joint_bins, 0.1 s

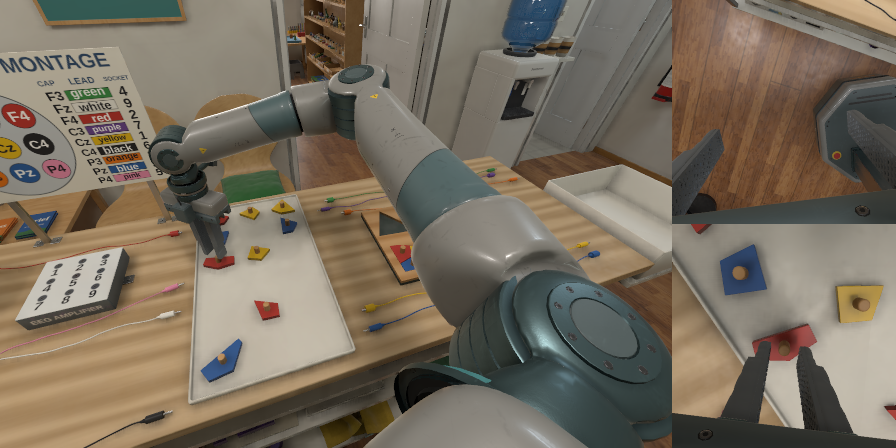R joints 99 33 -108 91 -83 77 121, 657 -194 54, 0 0 -100, -91 -42 0, 28. L joints -5 120 12 130 118 -76 41, 390 411 228, 0 0 -100, 0 -100 0, 128. Torso joints 622. Base. Head -45 41. Camera 114 -59 555, 53 -53 -66, -71 -71 0

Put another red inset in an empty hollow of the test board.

127 128 127 128 127 127 128 55 128 128 128 128 128 128 128 255 128 128 128 128 128 128
